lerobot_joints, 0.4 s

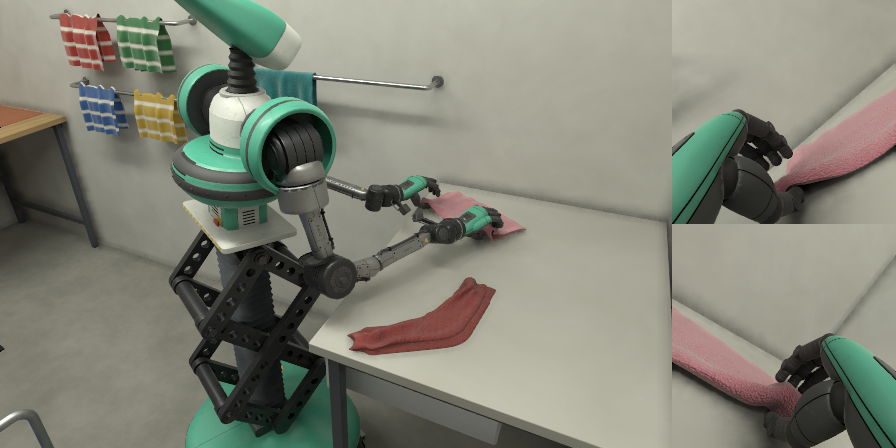R joints 6 12 -4 91 -13 -11 24, 608 -248 225, 70 -1 -71, 71 0 70, 34, tips 15 23 124, 21 72 125, 4 72 125, -12 71 122, -28 74 109. L joints 42 13 -72 75 -48 -57 98, 612 -20 225, 71 -1 -70, -70 1 -71, 32, tips 15 -24 124, 21 -71 125, 4 -72 125, -13 -72 122, -28 -74 109. Torso joints 282. Base. Camera -405 -1077 976, 46 74 -50, 84 -54 -4
{"right_j1.pos": 5.9, "right_j2.pos": 11.8, "right_j3.pos": -3.9, "right_j4.pos": 91.1, "right_j5.pos": -12.6, "right_j6.pos": -10.6, "right_j7.pos": 24.1, "right_grip.pos": 35, "right_thumb_x.pos": 15.0, "right_thumb_y.pos": 23.0, "right_thumb_z.pos": 124.0, "right_index_x.pos": 21.2, "right_index_y.pos": 71.6, "right_index_z.pos": 125.3, "right_middle_x.pos": 3.8, "right_middle_y.pos": 71.6, "right_middle_z.pos": 125.3, "right_ring_x.pos": -12.1, "right_ring_y.pos": 71.5, "right_ring_z.pos": 121.9, "right_little_x.pos": -27.6, "right_little_y.pos": 74.0, "right_little_z.pos": 109.2, "left_j1.pos": 41.9, "left_j2.pos": 12.6, "left_j3.pos": -71.7, "left_j4.pos": 74.6, "left_j5.pos": -48.0, "left_j6.pos": -56.8, "left_j7.pos": 97.8, "left_grip.pos": 34, "left_thumb_x.pos": 15.3, "left_thumb_y.pos": -24.0, "left_thumb_z.pos": 124.2, "left_index_x.pos": 21.2, "left_index_y.pos": -71.4, "left_index_z.pos": 125.4, "left_middle_x.pos": 4.1, "left_middle_y.pos": -71.5, "left_middle_z.pos": 125.2, "left_ring_x.pos": -12.6, "left_ring_y.pos": -71.6, "left_ring_z.pos": 121.8, "left_little_x.pos": -27.5, "left_little_y.pos": -73.8, "left_little_z.pos": 109.3, "t1.pos": 282.0, "forward.pos": 0.0, "left.pos": 0.0, "turn_left.pos": 0.0}

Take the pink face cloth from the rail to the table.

{"right_j1.pos": 2.1, "right_j2.pos": 12.3, "right_j3.pos": -3.3, "right_j4.pos": 95.1, "right_j5.pos": -12.4, "right_j6.pos": -11.2, "right_j7.pos": 24.2, "right_grip.pos": 51, "right_thumb_x.pos": 15.0, "right_thumb_y.pos": 8.8, "right_thumb_z.pos": 125.1, "right_index_x.pos": 21.2, "right_index_y.pos": 73.7, "right_index_z.pos": 125.3, "right_middle_x.pos": 3.8, "right_middle_y.pos": 73.6, "right_middle_z.pos": 125.3, "right_ring_x.pos": -12.1, "right_ring_y.pos": 74.5, "right_ring_z.pos": 121.9, "right_little_x.pos": -27.6, "right_little_y.pos": 76.0, "right_little_z.pos": 109.2, "left_j1.pos": 40.0, "left_j2.pos": 14.4, "left_j3.pos": -71.8, "left_j4.pos": 79.7, "left_j5.pos": -47.6, "left_j6.pos": -59.3, "left_j7.pos": 95.3, "left_grip.pos": 49, "left_thumb_x.pos": 15.0, "left_thumb_y.pos": -11.1, "left_thumb_z.pos": 124.2, "left_index_x.pos": 21.2, "left_index_y.pos": -73.4, "left_index_z.pos": 125.4, "left_middle_x.pos": 4.1, "left_middle_y.pos": -73.5, "left_middle_z.pos": 125.2, "left_ring_x.pos": -12.6, "left_ring_y.pos": -74.6, "left_ring_z.pos": 121.8, "left_little_x.pos": -27.6, "left_little_y.pos": -76.8, "left_little_z.pos": 109.3, "t1.pos": 281.7, "forward.pos": 0.0, "left.pos": 0.1, "turn_left.pos": 0.0}
